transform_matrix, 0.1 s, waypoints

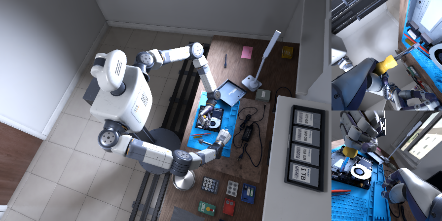R 557 101 830, 10 37 -92, 24 89 38, 7, tips 15 36 125, 24 57 126, 6 57 125, -10 40 66, -21 39 59. L 454 99 905, 52 -84 -17, 86 51 6, 0, tips 8 -55 114, 19 -33 95, 6 -38 67, -9 -34 61, -22 -36 56. Base. Camera 551 -374 2179, -28 37 -89, 94 30 -18
right matrix: -0.965 0.240 0.102 0.557 0.261 0.892 0.370 0.101 -0.002 0.384 -0.923 0.830; gripper: 0.007; thumb: 0.015 0.036 0.125; index: 0.024 0.057 0.126; middle: 0.006 0.057 0.125; ring: -0.010 0.040 0.066; little: -0.021 0.039 0.059
left matrix: -0.037 0.856 0.515 0.454 0.171 0.513 -0.841 0.099 -0.985 0.057 -0.165 0.905; gripper: 0.000; thumb: 0.008 -0.055 0.114; index: 0.019 -0.033 0.095; middle: 0.006 -0.038 0.067; ring: -0.009 -0.034 0.061; little: -0.022 -0.036 0.056
base: 0.000 0.000 0.000

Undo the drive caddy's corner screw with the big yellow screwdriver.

right matrix: -0.964 0.244 0.109 0.558 0.267 0.887 0.378 0.101 -0.004 0.393 -0.920 0.830; gripper: 0.006; middle: 0.006 0.058 0.125; little: -0.021 0.039 0.060
left matrix: -0.088 0.594 0.800 0.471 0.139 0.802 -0.581 0.117 -0.986 0.060 -0.153 0.903; thumb: 0.012 -0.076 0.101; index: 0.019 -0.031 0.093; middle: 0.008 -0.039 0.058; ring: -0.009 -0.038 0.056; little: -0.022 -0.039 0.051
